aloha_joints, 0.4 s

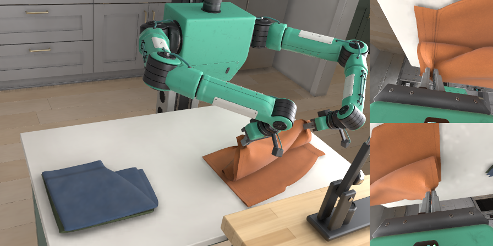R joints 99 23 -103 74 -54 106 -131, 585 -123 160, -56 -2 -83, 4 -100 0, 4. L joints 93 40 -108 87 130 -108 49, 497 247 100, -76 -3 -64, 4 -100 0, 10. Torso joints 565. Base. Camera 1428 -873 885, -73 44 -53, 45 89 12
[1.631, 0.703, -1.890, 1.516, 2.274, -1.886, 0.850, 0.09, 1.726, 0.396, -1.805, 1.291, -0.943, 1.845, -2.284, 0.04, 0.565, 0.000, 0.000, 0.000]

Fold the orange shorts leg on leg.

[1.675, 0.767, -1.871, 1.650, 2.298, -1.870, 0.930, 0.05, 1.790, 0.486, -1.758, 1.500, -0.876, 1.843, -2.144, 0.05, 0.565, 0.000, 0.000, 0.000]
